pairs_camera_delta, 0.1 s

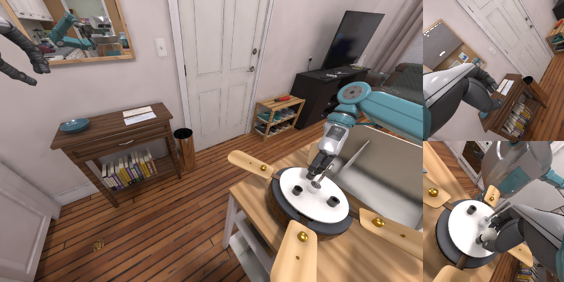R 345 81 458, 0 78 63, -71 44 -55, 30, tips 15 24 125, 22 70 126, 4 68 126. L -388 -149 309, -1 51 86, 5 86 -51, 26, tips 15 -26 124, 21 -68 125, 5 -68 125. Base. Head 0 39. Camera 545, 0 -78 -63

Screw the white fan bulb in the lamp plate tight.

R: position x=+1 y=+0 z=+0 rotation rx=+0.0 ry=+6.6 rz=+5.3 grip=-16 thumb thumb_x=+1 thumb_y=+10 thumb_z=-3 index index_x=-1 index_y=-8 index_z=-2 middle middle_x=+0 middle_y=-3 middle_z=-2 | L: position x=+0 y=+0 z=+0 grip=-1 thumb thumb_x=+0 thumb_y=+0 thumb_z=+0 index index_x=+0 index_y=-1 index_z=+0 middle middle_x=+0 middle_y=+1 middle_z=+0 | base forward=+0 left=+0 turn_left=+0.0 | head pan=-0.1 tilt=+0.1
